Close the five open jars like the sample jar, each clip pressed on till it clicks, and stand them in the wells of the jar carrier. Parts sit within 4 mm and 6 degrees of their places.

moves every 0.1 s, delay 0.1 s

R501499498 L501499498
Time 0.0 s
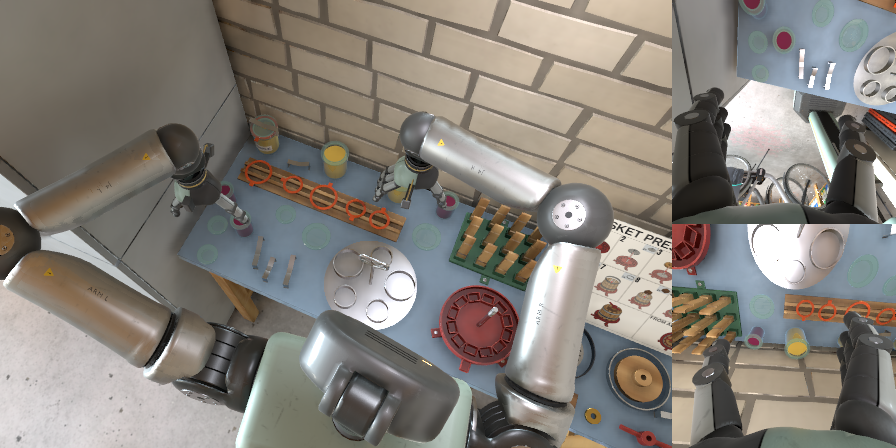C567 R544758380500600501403500524126t500425645i523574647m500574647r477574647e590666322 L434749366500600501597500476126t500576645i523426647m500426647r477426647e391658307

B500498494
B498493479
B497487462
B496484452
B496485454
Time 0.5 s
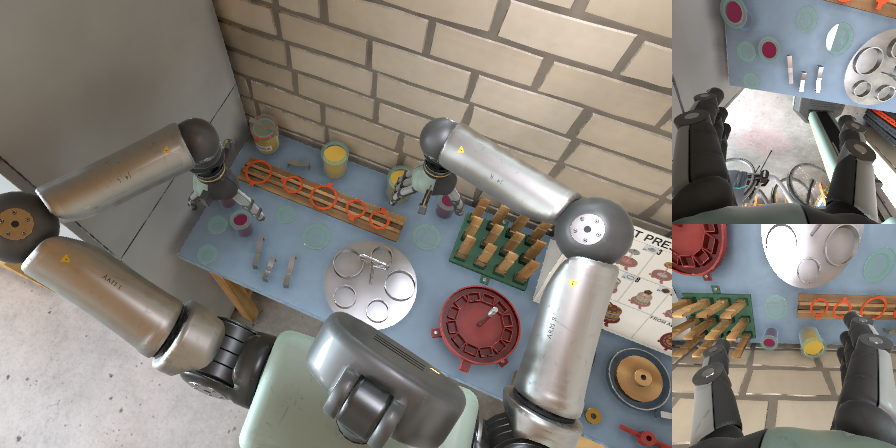C567 R557758375500600500405500532126t500425645i523574647m500574647r477574647e597666316 L447749369501600500595499468126t500576645i523426647m500426647r477426647e397658313

B497488465
B499495484
R493499501
hold
hold
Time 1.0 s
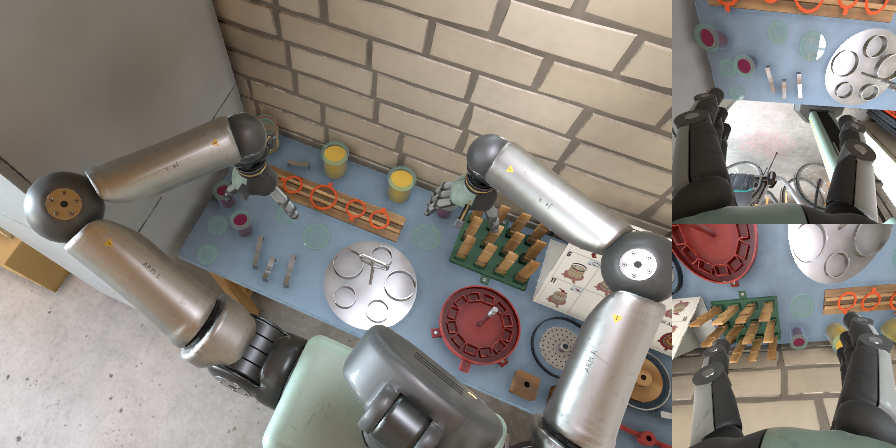C567 R572758369500600501408499540126t500425645i523574647m500574647r477574647e608666304 L462749372500600500592500460126t500576645i523426647m500426647r477426647e409658321

hold
L505497497
hold
hold
hold
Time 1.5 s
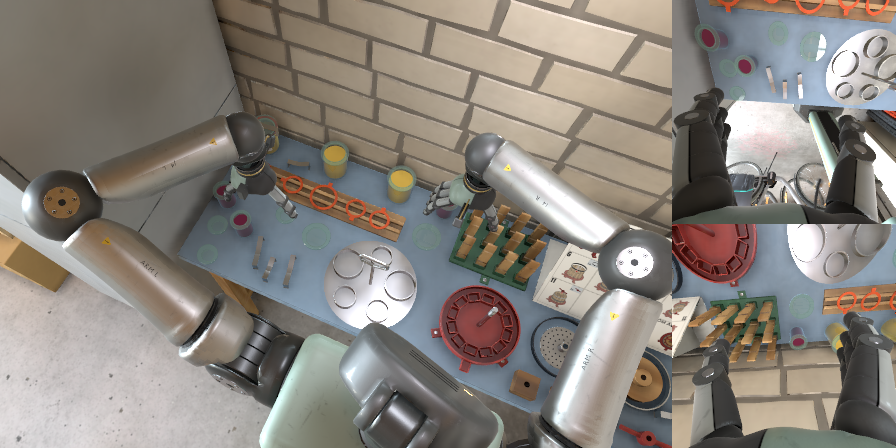C567 R573758369500600500408499540126t500425645i523574647m500574647r477574647e608666304 L462749372500600500592500460126t500576645i523426647m500426647r477426647e409658322

hold
R504499493 Lt500498500i500502500m500502500r500502500
R509499485 Lt500495500i500505500m500505500r500505500
R514499476 Lt500492500i500508500m500508500r500508500
R517499470 Lt500490500i500510500m500510500r500510500
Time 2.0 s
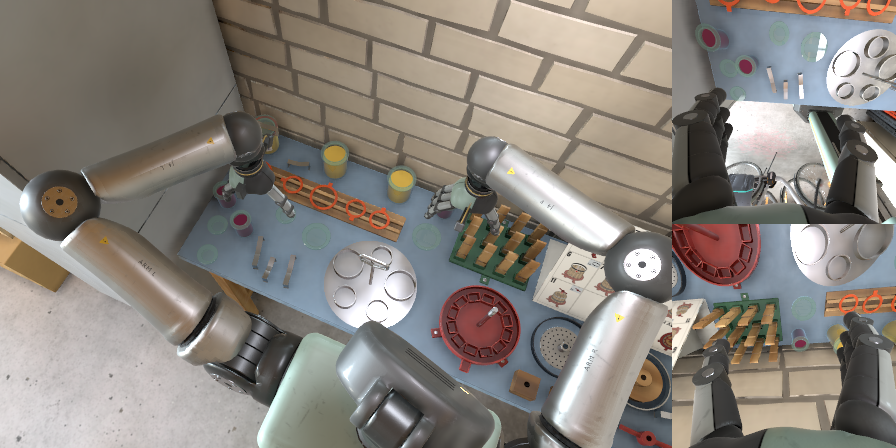C567 R574758365500600500408500539126t500425645i523574647m500574647r477574647e611666303 L461749372500600500592500461125t500572645i523430647m500430647r477430647e409658322

R520499463 Lt500490500i500511500m500511500r500511500
R522500458 Lt500491500i500511500m500511500r500511500
R524500455e533496469 Lt500493500i500504500m500504500r500504500
R525499454e530496467 Lt500494500i500504500m500504500r500504500
R525499454e530499465 Lt500500501
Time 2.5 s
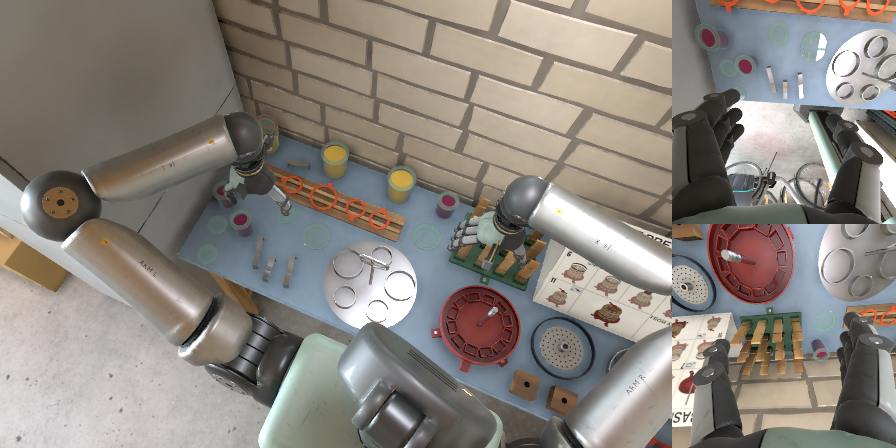C567 R585758347500600501408500539126t500425645i523574647m500574647r477574647e629664289 L461749372500600500592500460100t500561646i523443647m500443647r477443647e409658322

R525499453e529501463 Lt500488502i500510501m500510501r500510501
R525499454e527503462 Lt500502499i500501500m500501500r500501500
R525499455e525504460 Lt500499499i500500499m500500499r500500499
R525500455499500500500e523506458 Lt500495499i500502500m500502500r500502500
R524500454e521509456 Lt500479499i500511500m500511500r500511500
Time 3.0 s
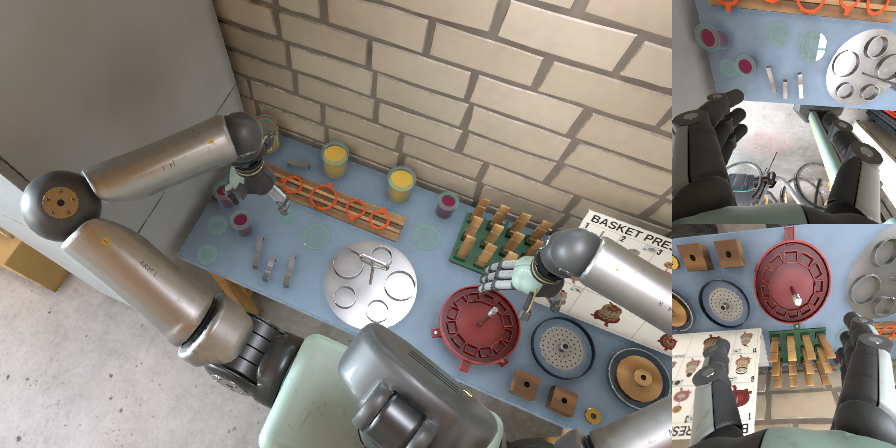C567 R601758321500600501408499540126t500425645i523574647m500574647r477574647e646664268 L461749372500600500592500460093t500557646i523447647m500447647r477447647e409658322

R524500454e520512454 Lt500499499i500499500m500499500r500499500
R524499456499500500500e516512454
R521499461e510507458 Lt500510499
R517500468e506505464
R512500476
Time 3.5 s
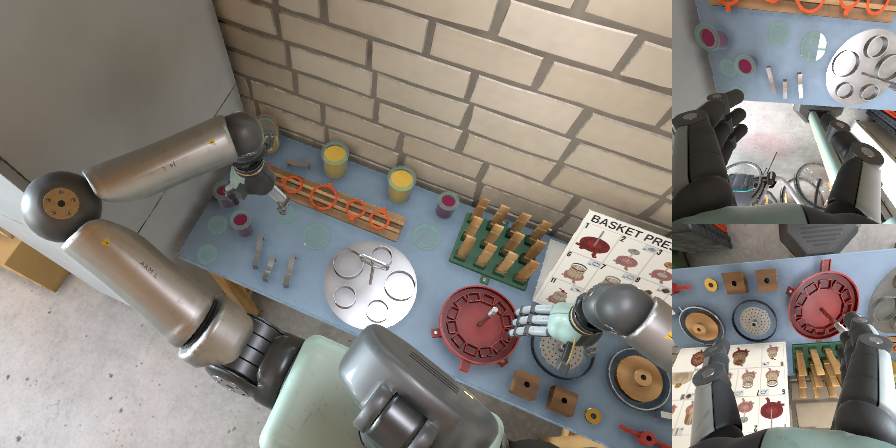C567 R614758299500600501408499540126t500425645i523574647m500574647r477574647e656670242 L462749372500600500592500460090t500554645i523447647m500447647r477447647e409658322

R508499484
R504499491
hold
hold
hold
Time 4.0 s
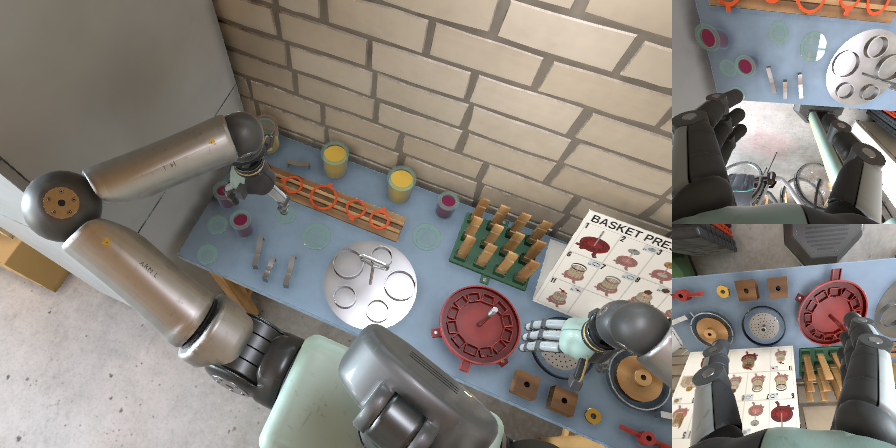C567 R617758293500600500408500540126t500425645i523574647m500574647r477574647e658673233 L462749372500600500592500461091t500555645i523446647m500446647r477446647e409658322

hold
hold
R500499498 L500498497
hold
R500499498
hold
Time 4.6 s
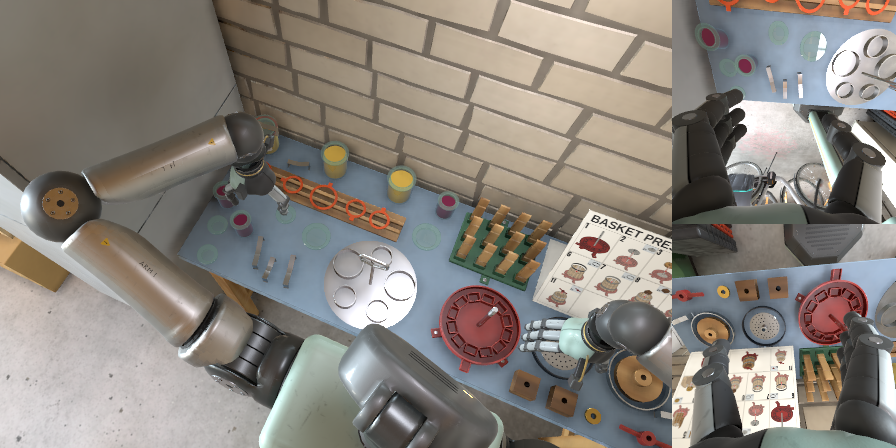C567 R617758293500600500408500540126t500425645i523574647m500574647r477574647e658673233 L462749372500600500592500461091t500555645i523446647m500446647r477446647e409658322

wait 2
L499500499
L497500499500498499500
L495500500500495499500
L493500501501492498500
L491501502501490497500e493505494
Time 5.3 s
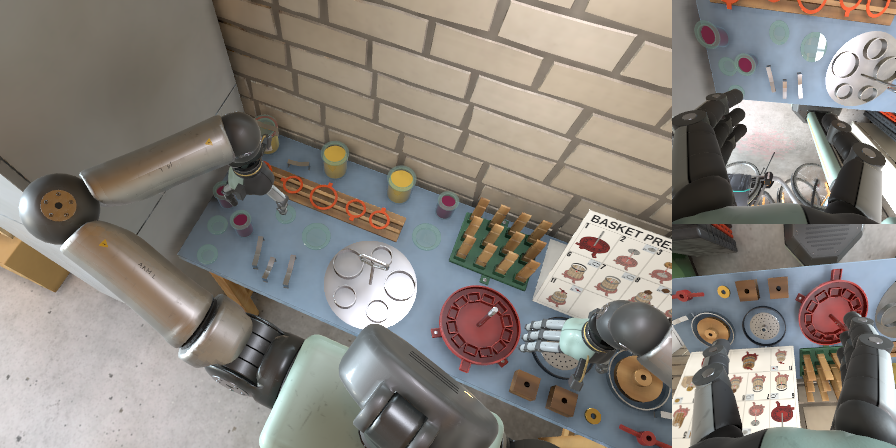C567 R618758293500600500408500540126t500425645i523574647m500574647r477574647e658673233 L461749372501600500593499464091t500555645i523446647m500446647r477446647e408659321

L489502502500488497500
L488503502500486497500
L488506503500484496500e487514494
L487507503499482495500e487515493
L487509502498480494500e486517493
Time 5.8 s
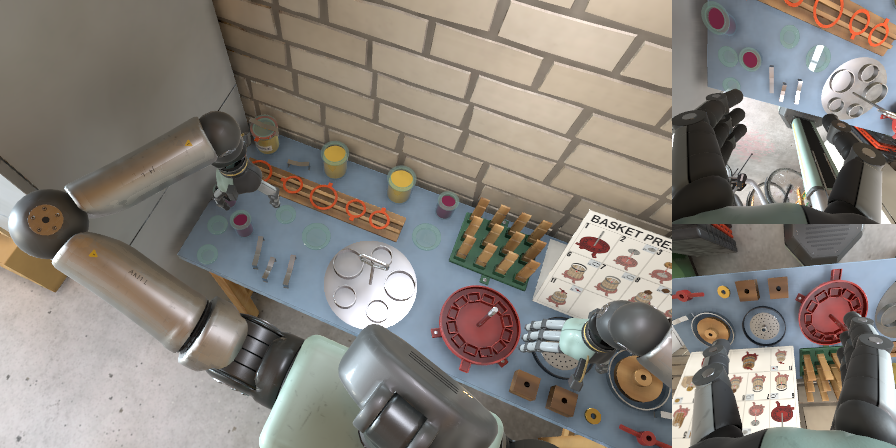C567 R617758293500600500408500540126t500425645i523574647m500574647r477574647e658673233 L456750373506600502598494484091t500555645i523446647m500446647r477446647e402665317

L488511502498479493500e485521493
L490514501497478493500
L492517501496478493500
L496519501494478493500e488529499
L500521500493478493500e490532502
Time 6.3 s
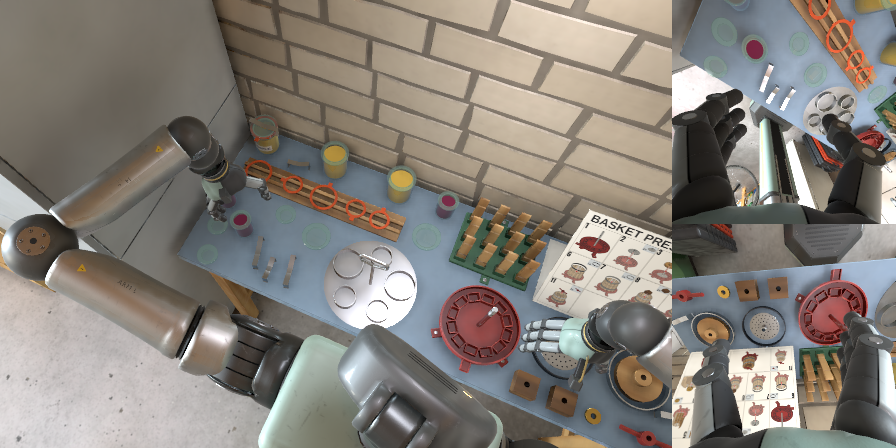C567 R617758293500600500408500540126t500425645i523574647m500574647r477574647e658673233 L450757375519598502596481523091t500555645i523446647m500446647r477446647e394677313

L504523500492478493500e492534504
L509525500492478493500e495535506
L513525501491479493500e499534509
L518525501490481494500e502534513
L523525500489482495500e505534517
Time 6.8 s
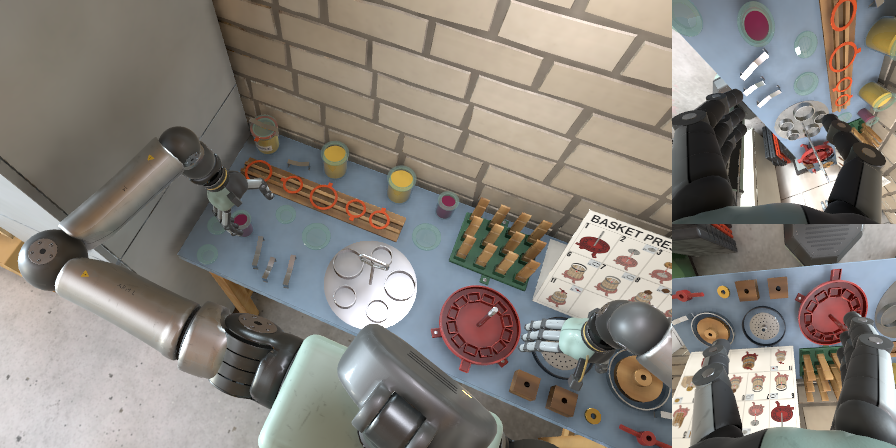C567 R617758293500600500408500540126t500425645i523574647m500574647r477574647e658673233 L452770376532595499574475562091t500555645i523446647m500446647r477446647e390694315

L527523500489483497500
L530521501489485498500
L532520501489486499500e515526525
L533518502489487501500e518517525
L533514503490488503500e521512526
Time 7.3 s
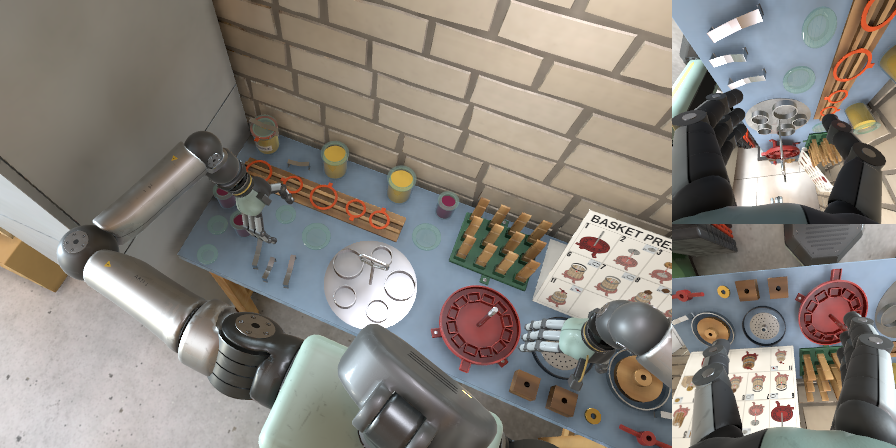C567 R617758293500600500408500540126t500425645i523574647m500574647r477574647e658673233 L468784377542590490546488588091t500555645i523446647m500446647r477446647e395711325

L533512502491488505500e523511527
L530510503493489506500e524506527
L527508504494490507500e525501526
L524505506495491508500e527497526
L520503506497491509500e526493524
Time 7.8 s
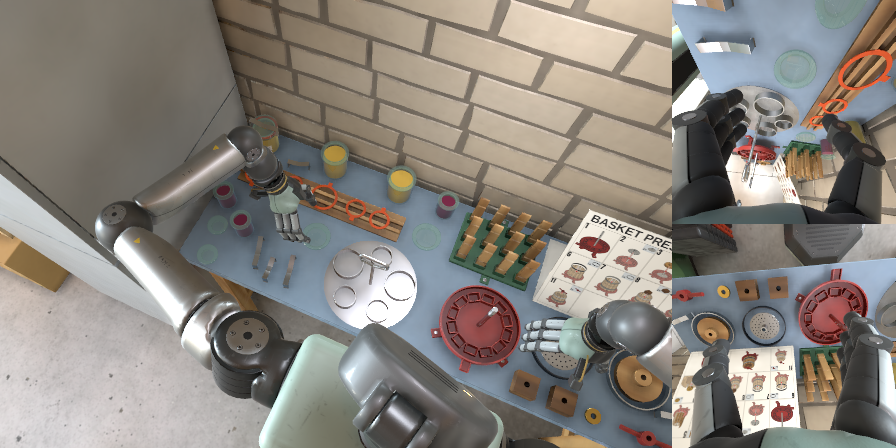C567 R617758293500600500408500540126t500425645i523574647m500574647r477574647e658673233 L484791380537591484526506596091t500555645i523446647m500446647r477446647e407715340

L516501508498491510500e526488522
L513499510500491510500e525485520
L509496511501491510500e524484518
L506495511502491510500e522484516
L503495512503492510500e522483513
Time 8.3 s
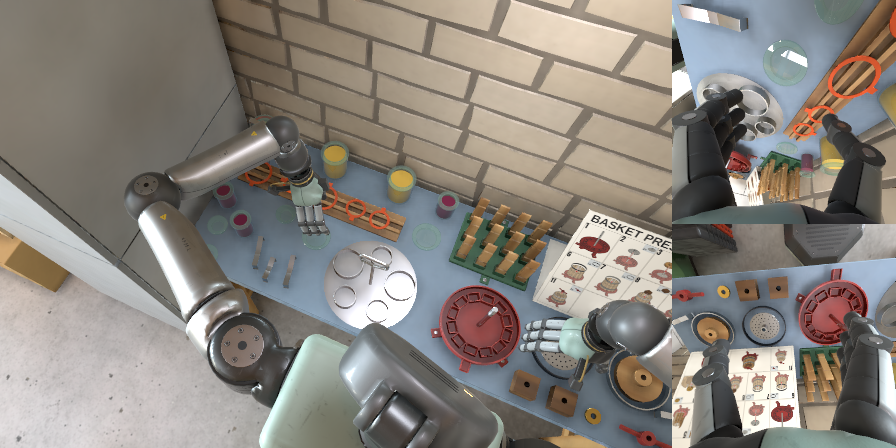C567 R618758293500600500408500540126t500425645i523574647m500574647r477574647e658673233 L492791386523596486508513599091t500555645i523446647m500446647r477446647e419708352

L501493513504492509500e519482510
Re499499501 L499491513504492508500e518482509
L498491512504493508500e518484508
L498491512504494507500e517484507
L497493510504495506500e511487504
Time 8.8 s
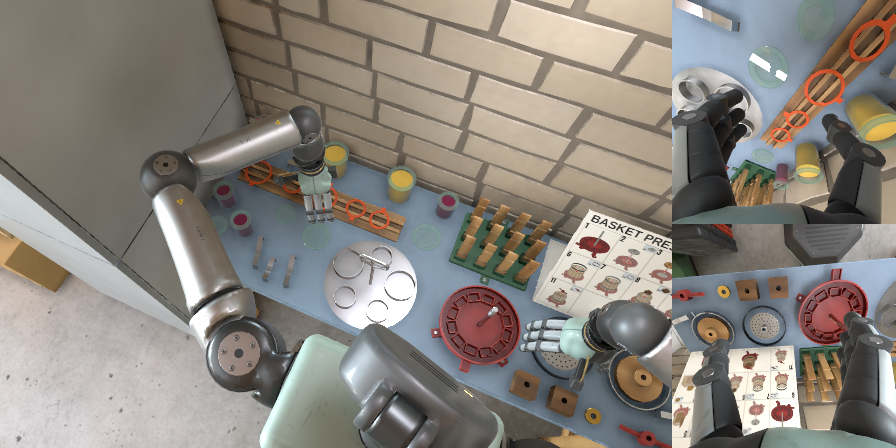C567 R618757293500600500408500540126t500425645i523574647m500574647r477574647e658672233 L492788394508599494491507599091t500555645i523446647m500446647r477446647e429699357

L496493509504495504500e510490503
L497494506503496503500e507492502
L498495504502498503500e506495502
L498497502501499502500e506497502
R500499499
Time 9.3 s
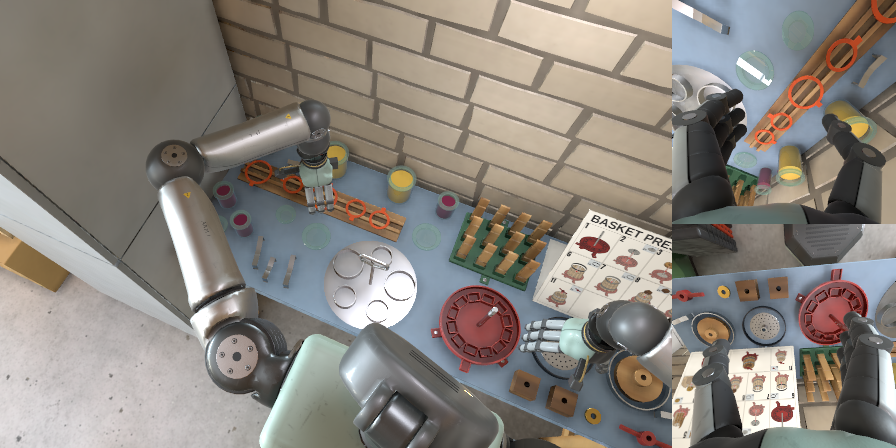C567 R617758293500600500408500540126t500425645i523574647m500574647r477574647e658673233 L491785398501600499483501599091t500555645i523446647m500446647r477446647e433693358

hold
hold
L501502505e506497502
L502505512500501500500e513493504
L502505513500508500500e513494504
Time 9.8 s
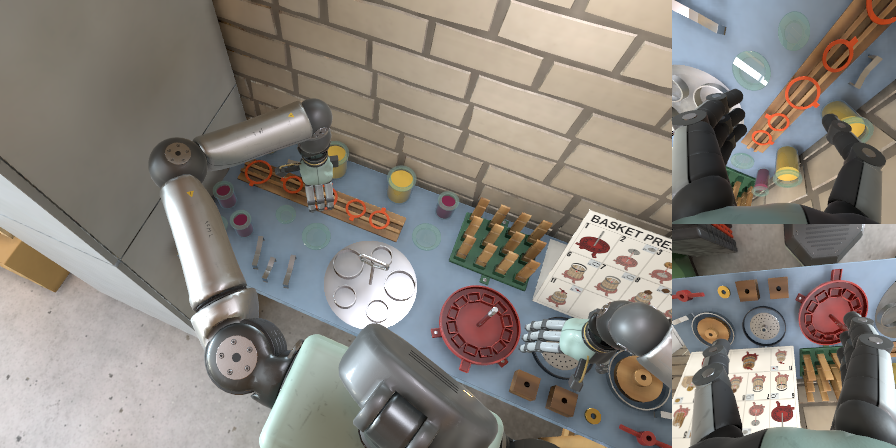C567 R618758293500600500408500540126t500425645i523574647m500574647r477574647e658673233 L491785400500600500482500598091t500555645i523446647m500446647r477446647e434692359

L502504511501515500500
L501503507501518500500
L500502504500518500500
L499502504500518499500
L500501504500518499500
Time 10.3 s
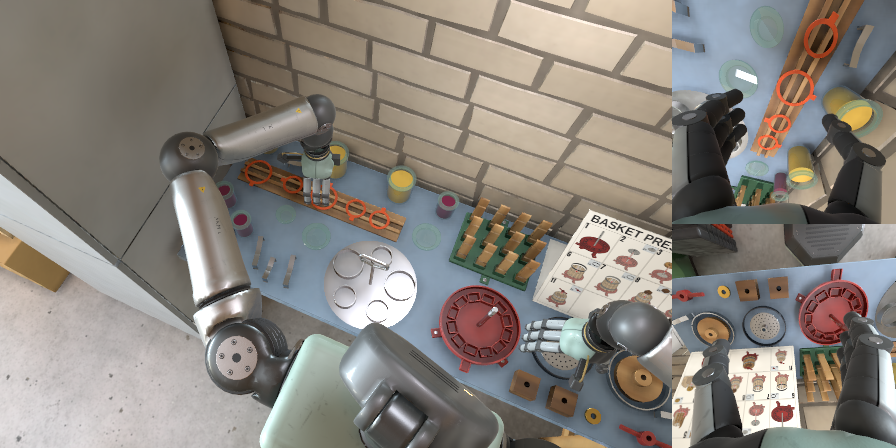C567 R618758293500600500408500540126t500425645i523574647m500574647r477574647e658673233 L492788406500600500511500599091t500555645i523446647m500446647r477446647e439691360

L500501503500519500500
L501501503501519500500
L500501503501519500500
L500501504500518500500
L500501504500519500500
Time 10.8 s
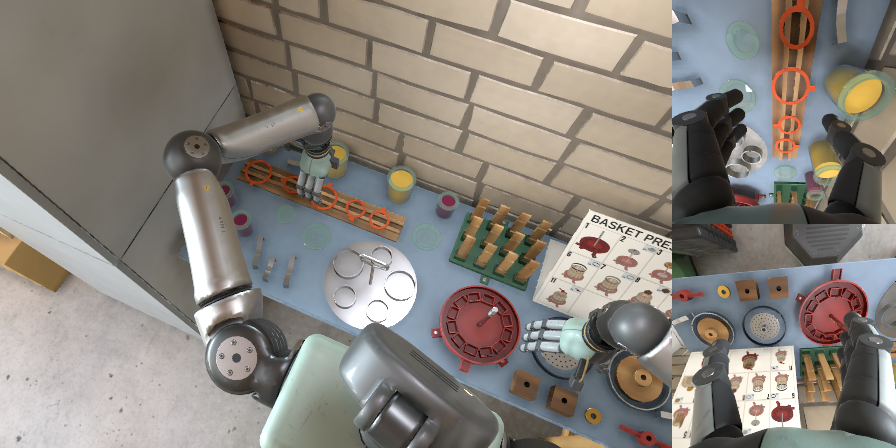C567 R618758293500600500408500540126t500425645i523574647m500574647r477574647e658673233 L492789408500600500545500589091t500555645i523446647m500446647r477446647e441690361

L500502504500519500500
L501502505500518499500
L501502505500517499500
L500501503500511500500
hold
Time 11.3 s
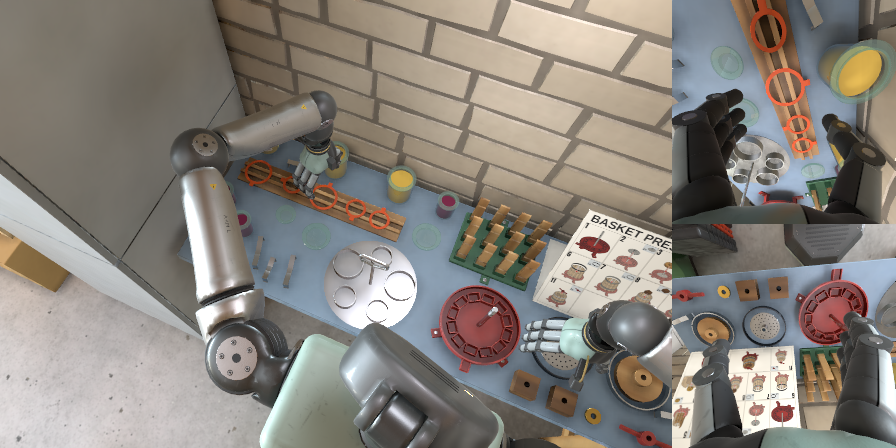C567 R618758293500600500408500540126t500425645i523574647m500574647r477574647e658673233 L492790411501600500572500569091t500555645i523446647m500446647r477446647e443690362

hold
L501509498
L502519497
L501528497
L500532499501500500500e503524504
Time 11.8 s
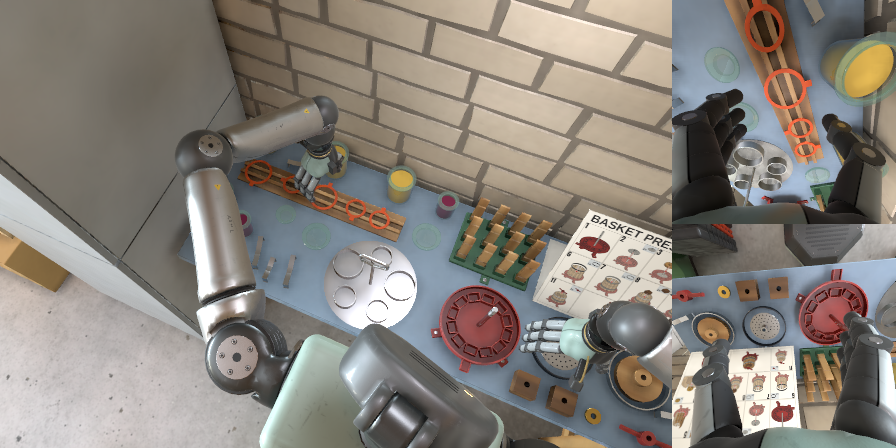C567 R618758293500600500408500540126t500425645i523574647m500574647r477574647e658673233 L493796411500600500573500568091t500555645i523446647m500446647r477446647e445692363

L499534499e504527504
L499532499
L500528499
L500523498
L500516498
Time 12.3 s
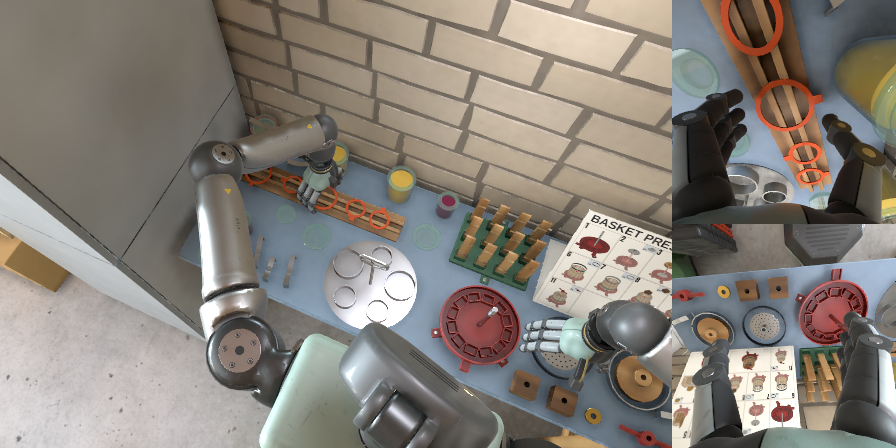C567 R618758293500600500408500540126t500425645i523574647m500574647r477574647e658673233 L493813411500600500573500569091t500555645i523446647m500446647r477446647e447703364

L500510499
L499505499
hold
hold
hold
Lt500495500i500501500m500501500r500501500
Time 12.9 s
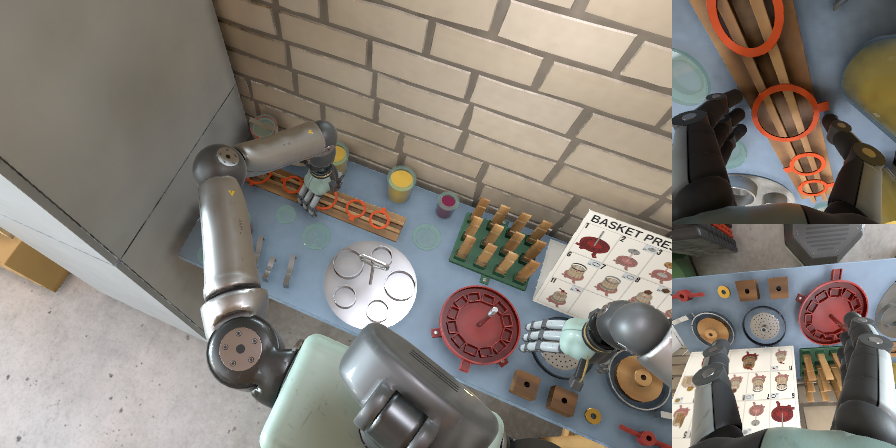C567 R618758293500600500408500540126t500425645i523574647m500574647r477574647e658673233 L493818411500600500573500569091t500555645i523446647m500446647r477446647e448706365

Lt500492500i500505500m500505500r500505500
Lt500493500i500508500m500508500r500508500
Lt500497500i500505500m500505500r500505500
Li500505500m500505500r500505500
Li500505500m500505500r500505500
Lt500499500
Lt500497500m500500499
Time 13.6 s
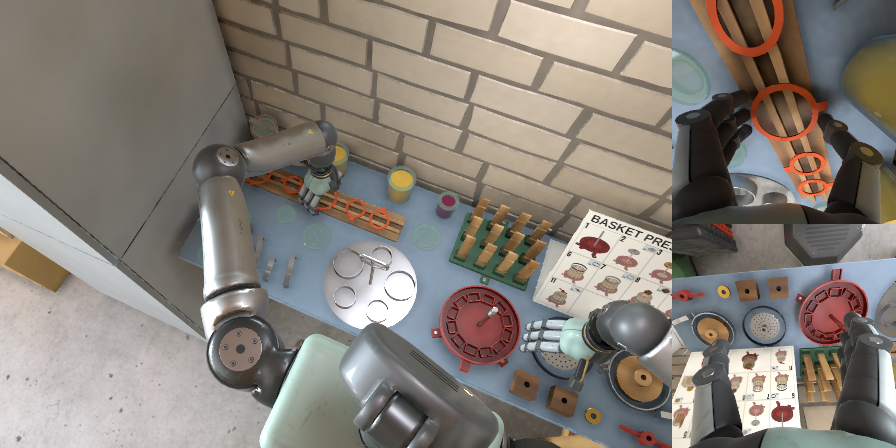C567 R618758293500600500408500540126t500425645i523574647m500574647r477574647e658673233 L493817411500600500573500569078t500550645i523454647m500454647r477454647e448706365

Lt500500501i500499500m500499500r500499500
Lt500499500i500501500m500501500r500501500
hold
Li500501500r500501500
L500498499t500499500m500502500
L500492499t500499500
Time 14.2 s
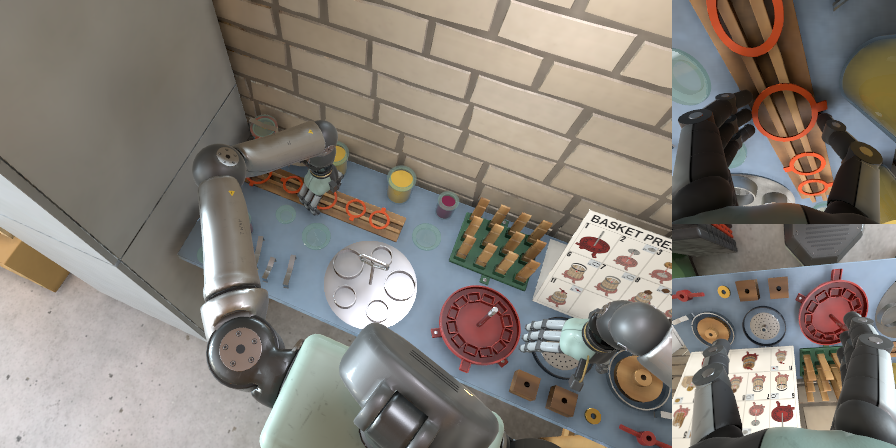C567 R618758293500600500408500540126t500425645i523574647m500574647r477574647e658673233 L493817411500600500573500569076t500549645i523457647m500455647r477457647e448706365

L500483499m500502500
L499472500i500501500r500501500
L499463500
L500455501
L502451504500499500500t500498500
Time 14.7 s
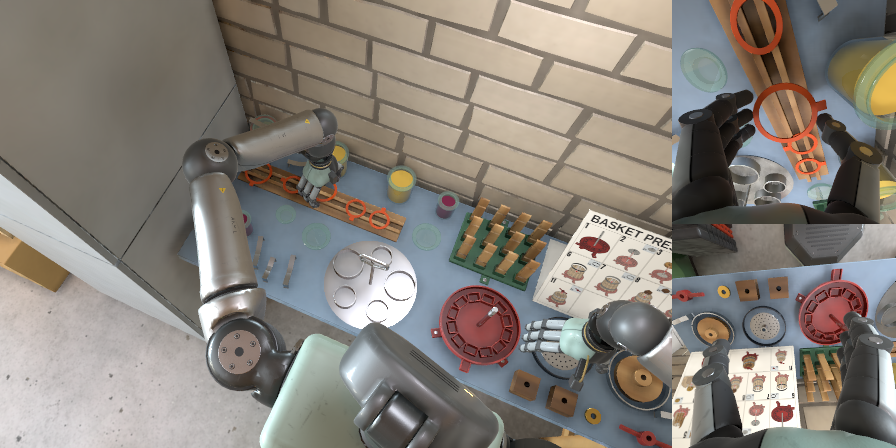C567 R618758293500600500408500540126t500425645i523574647m500574647r477574647e658673233 L493804411500600501573499569075t500548645i523457647m500456647r477457647e445701364

L504457510500496500500
L504469514499492500500
L504482513499487500500
L504491510500483501500
L502496507500481501500r500501500
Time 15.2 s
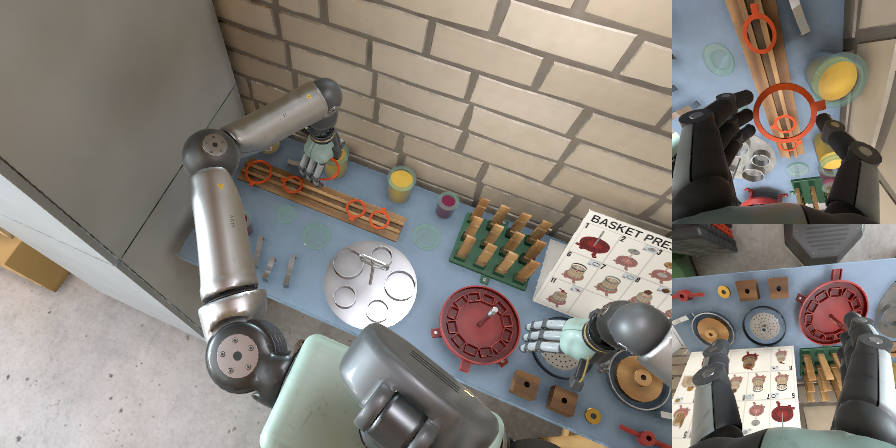C567 R618758293500600500408500540126t500425645i523574647m500574647r477574647e658673233 L495787417501600500562500579073t500547645i523458647m500456647r477458647e448693363

L502497506500481500500i500501500m500502500e511500502
L501498505501482500500
L502498506501482500500i500500499m500501500
L502499506500481500500i500501500m500501500
L502500505500481500500
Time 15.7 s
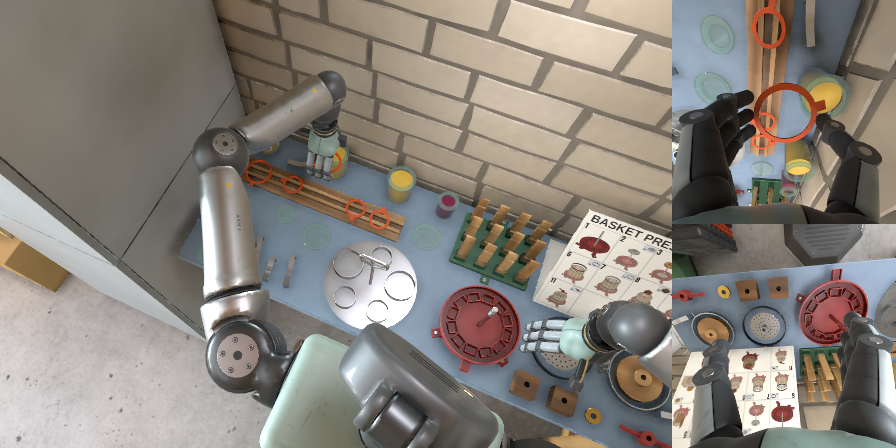C567 R618758293500600500408500540126t500425645i523574647m500574647r477574647e658673233 L496786421500600500530499595073t500547645i523458646m500457647r477458647e452693364

L502500504500482500500e512501502
L501499505500482500500i500499500r500499500e512496501
L501499505501481500500i500501500r500501500e512501502
L501500504501481500500
L501501504500482500500
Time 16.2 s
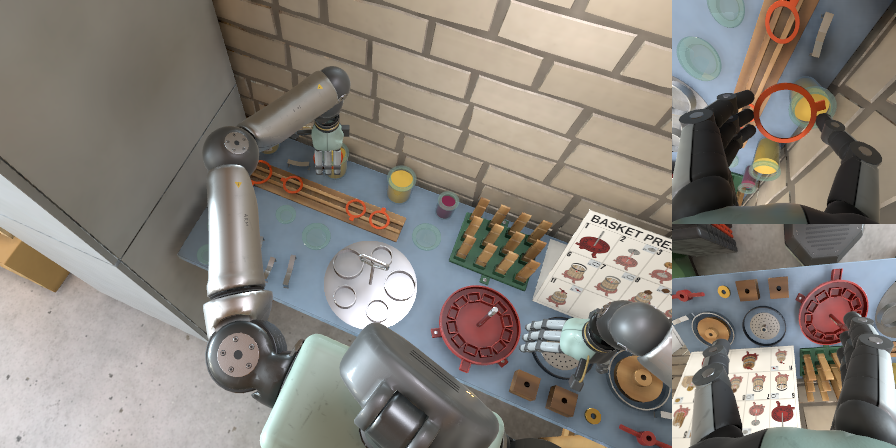C567 R618758293500600500408500540126t500425645i523574647m500574647r477574647e658673233 L497786424500600500499500600073t500547645i523458647m500457647r477458647e456693365

L501500505500482500500i500499500r500499500
L502501505500481500500i500499500m500502500r500501500
L502501504500481500500i500499500e513500501
L501500504500482500500i500499500m500501500r500499500
L501499504501482500500i500501500m500501500r500501500
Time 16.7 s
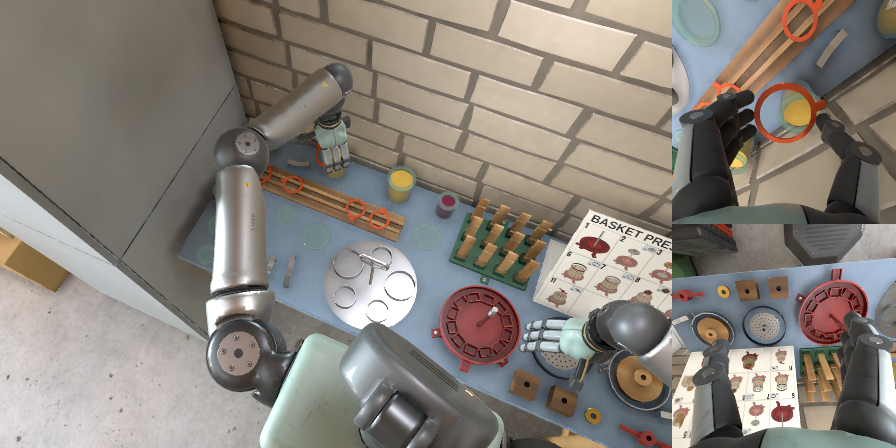C567 R618758293500600500408500540126t500425645i523574647m500574647r477574647e658673233 L498787427500600500461500592072t500547645i523459647m500458647r477459647e460696366

L501502504501481500500
L501502505500481500500
L501501505500482500500t500498500
L502501505500482500500e515505501
L502501504500481500500i500499500m500499500r500498500e517503500
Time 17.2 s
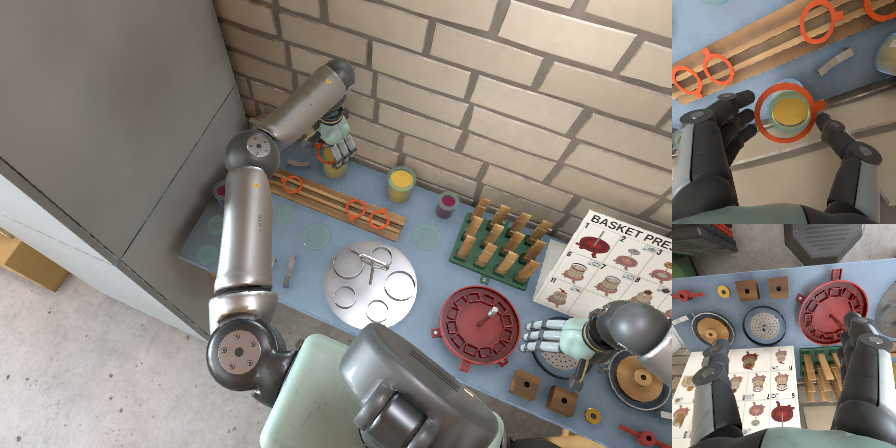C567 R618758293500600500408500540126t500425645i523574647m500574647r477574647e658673233 L499788431500600500431500573071t500547645i523459647m500458647r477459647e465698367

L502502505500481501500i500501500m500501500r500501500e519504501
L502502506501482500500
L502502506501482500500m500502500r500501500
L501503507500482500500
L501504507500483500500
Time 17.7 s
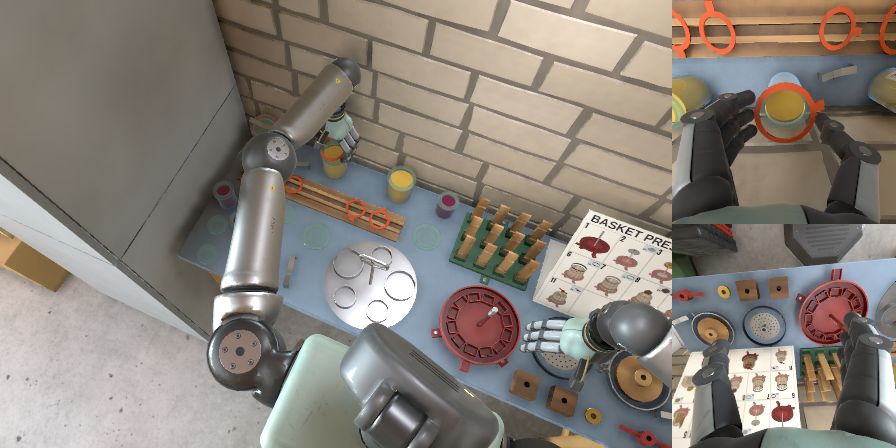C567 R618758293500600500408500540126t500425645i523574647m500574647r477574647e658673233 L500790434500600500411500545071t500546645i523460647m500458647r477460647e472700367

L502501504500489500500
hold
hold
Li500498500m500499500r500498500
Li500501500m500501500r500500499
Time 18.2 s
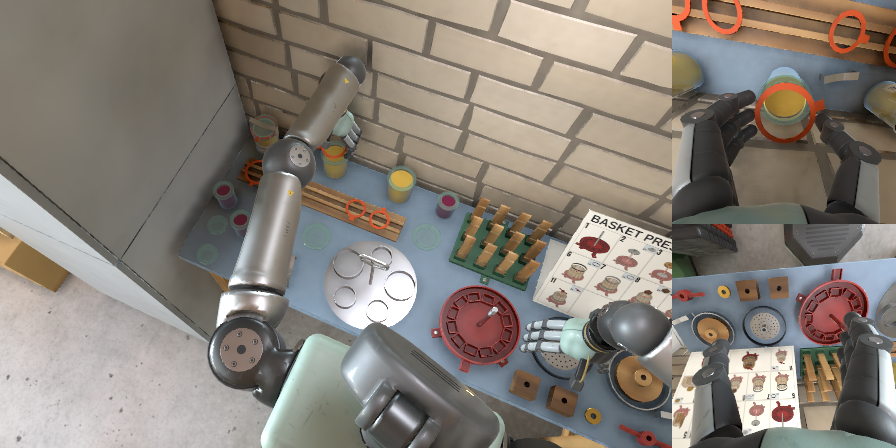C567 R618758293500600500408500540126t500425645i523574647m500574647r477574647e658673233 L501790437500600500405500533070t500546645i523460647m500458647r477460647e481704366

hold
L498500497i500498500m500499500r500498500
L498500496i500501500m500502500r500500501
hold
Li500501500m500502500
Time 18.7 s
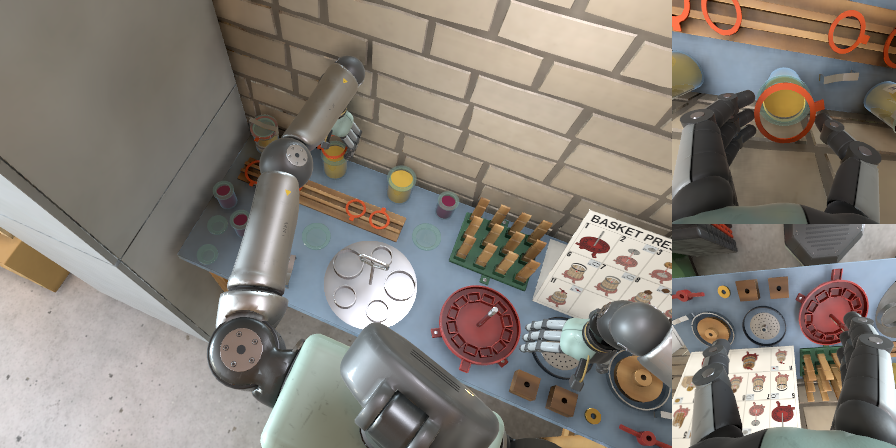C567 R618758293500600500408500540126t500425645i523574647m500574647r477574647e658673233 L501791436500600500406500533071t500546645i523459647m500458647r477459647e480704366

Lr500501500
hold
L499502498
L500507498
L500511497
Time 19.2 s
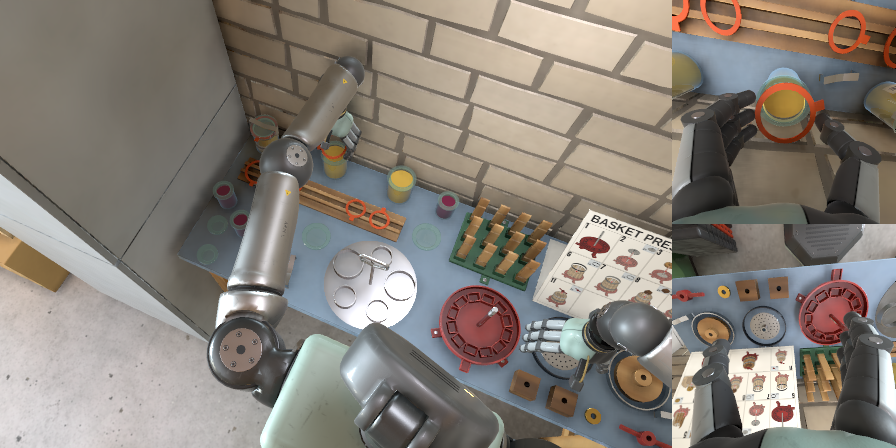C567 R618758293500600500408500540126t500425645i523574647m500574647r477574647e658673233 L501791436500600500406500533070t500546645i523460647m500459647r477460647e480704366

L499512497
L499510498
L499508498
L499504497
L499501497
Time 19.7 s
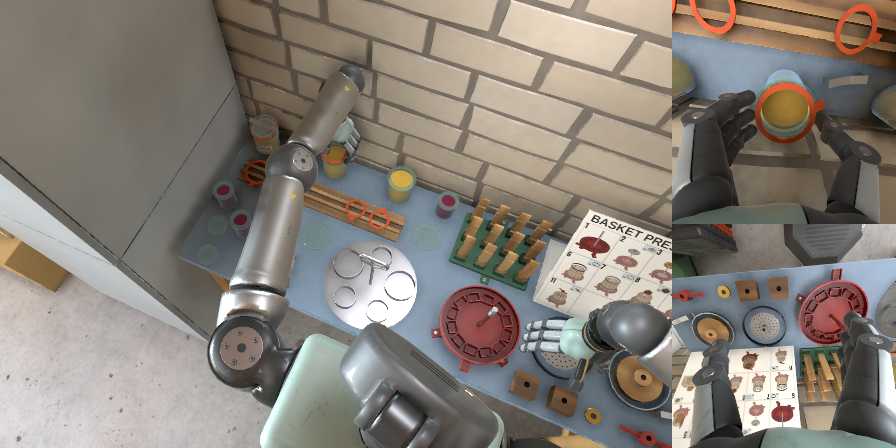C567 R618758293500600500408500540126t500425645i523574647m500574647r477574647e658673233 L501797437500600500406500533070t500546645i523460647m500459647r477460647e482709366

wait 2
Li500499500m500499500r500499500
Lt500503500i500494500m500495500r500494500
Lt500508500i500488500m500490500r500489500
Lt500509500i500488500m500489500r500488500
Li500491500
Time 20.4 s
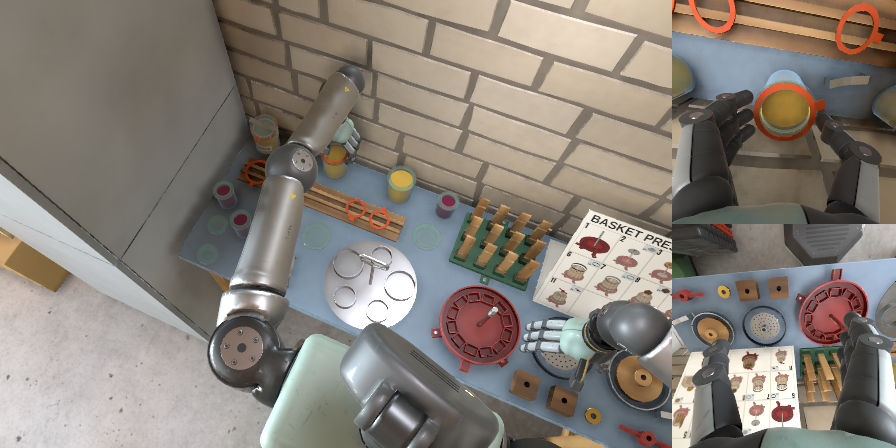C567 R618758293500600500408500540126t500425645i523574647m500574647r477574647e658673233 L501797437500600500406500533076t500548645i523455647m500455647r477455647e482709366

hold
hold
hold
hold
hold
L499497497
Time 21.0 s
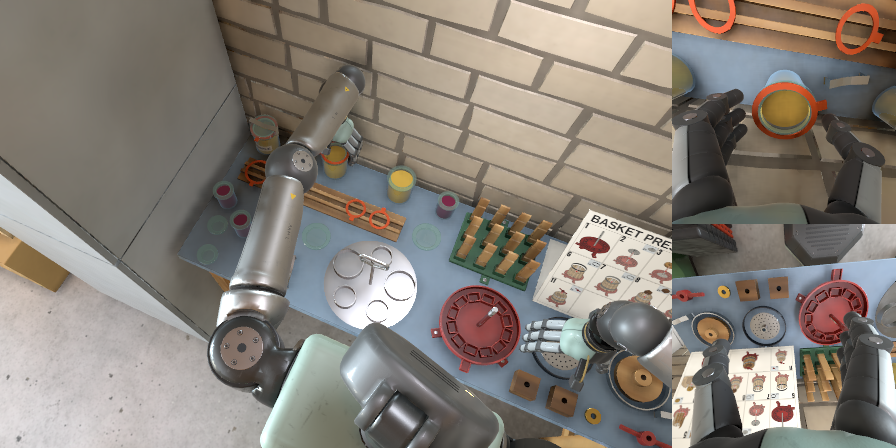C567 R618758293500600500408500540126t500425645i523574647m500574647r477574647e658673233 L501797436500600500406500533090t500555645i523447647m500447647r477447647e482709366

L499492497
L498488497
L498486497
L499489497
L499493498
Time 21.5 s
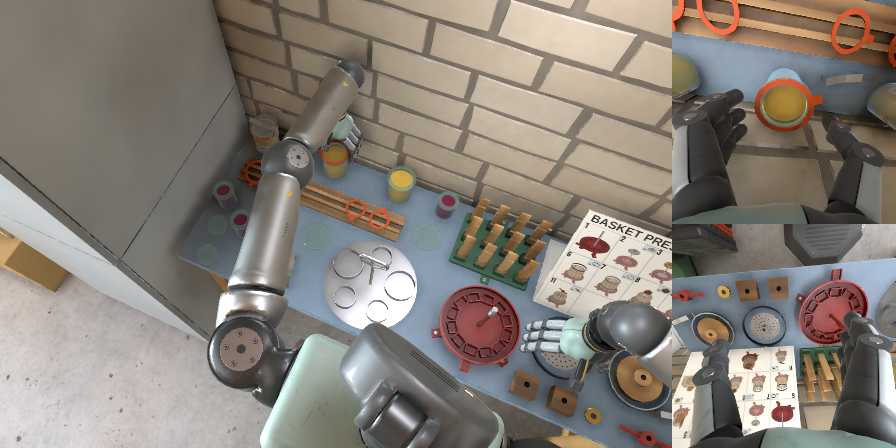C567 R618758293500600500408500540126t500425645i523574647m500574647r477574647e658673233 L501793436500600500406500533090t500555645i523447647m500447647r477447647e480706366

hold
hold
L499500497
L497501493t500502500i500498500m500498500r500498500e490496501
L495501486e472489503
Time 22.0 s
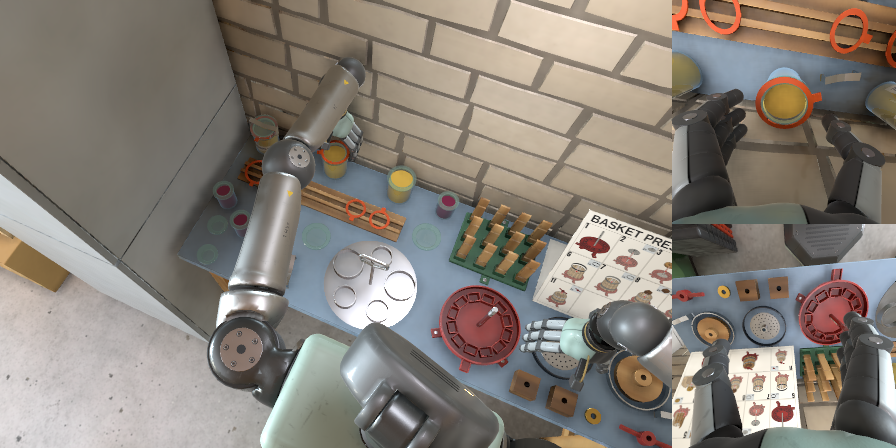C567 R618758293500600500408500540126t500425645i523574647m500574647r477574647e658673233 L501792436500600500406500533090t500555645i523447647m500447647r477447647e481705366

L492502477e459487502
L490504467500502500500
L488506458500504499500
L487506452500506499500
L486507448499508500500
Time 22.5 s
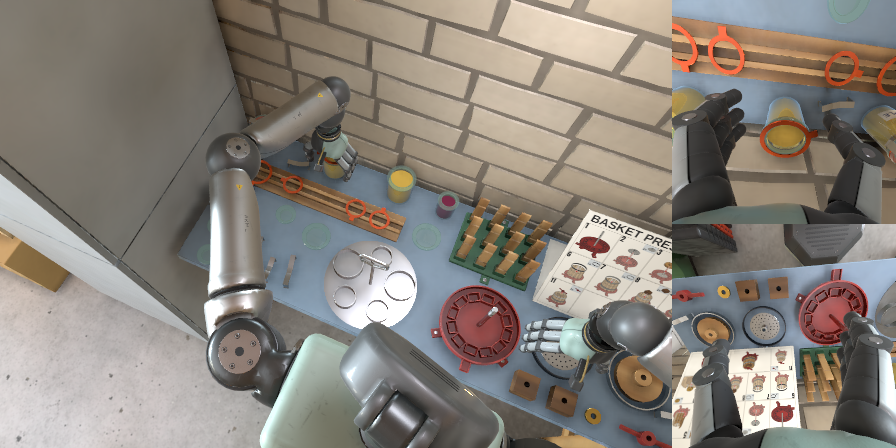C567 R618758293500600500408500540126t500425645i523574647m500574647r477574647e658673233 L497794420500600501407499536094t500556645i523445647m500445647r477445647e456700366

L487508446499509500500e461501490
L486509445499509500500e462500488
L486510446499509499500e468502488
L487513451499508499500
L489516460499506500500
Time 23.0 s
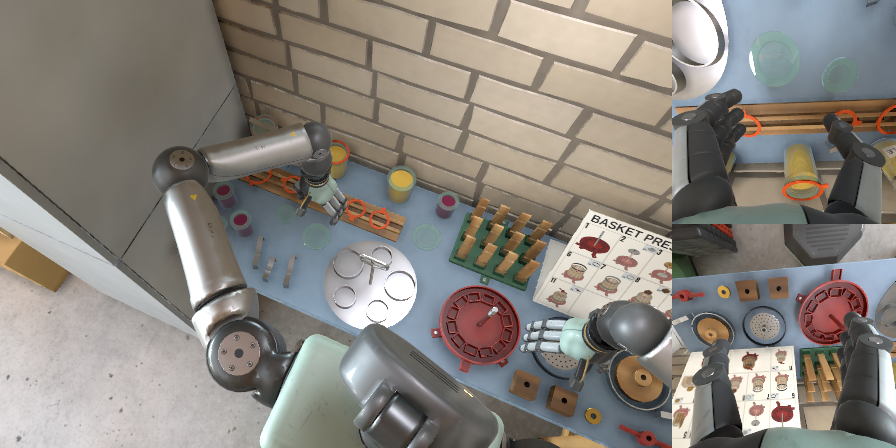C567 R618757293500600500408500540126t500425645i523574647m500574647r477574647e658673233 L491799392500600501414500551094t500556645i523445647m500445647r477445647e433700359

L491519471499504500500
L496517484499503500500
L498513492
hold
hold
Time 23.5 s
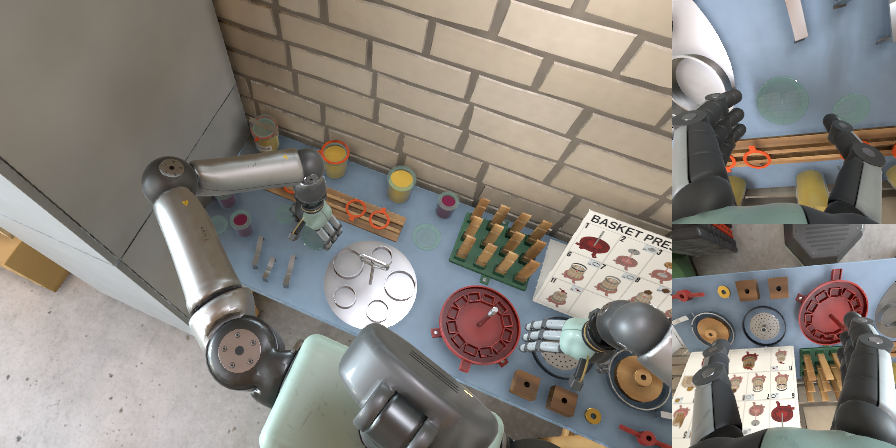C567 R618758293500600500408500540126t500425645i523574647m500574647r477574647e658672233 L488808381500600500417500556094t500556645i523445647m500445647r477445647e427704356

hold
hold
hold
L500499501
L501499501
hold
